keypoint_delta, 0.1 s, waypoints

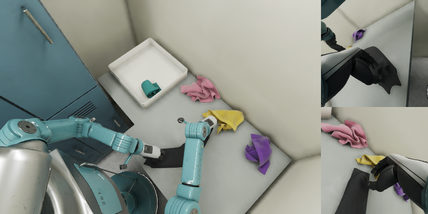R 162 863 289, 0 100 1, 79 -1 61, 29, tips 15 25 124, 21 69 125, 4 69 125. L -93 887 159, 0 100 0, -100 0 3, 32, tips 15 -23 124, 21 -70 125, 4 -71 125. Base. Camera 1744, -6 90 43, 100 7 0

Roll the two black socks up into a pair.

R500498500496500496503501502t500500500i500500500m500500500 L500500500496499499505499499t500502500i500499500m500500500 B500500500
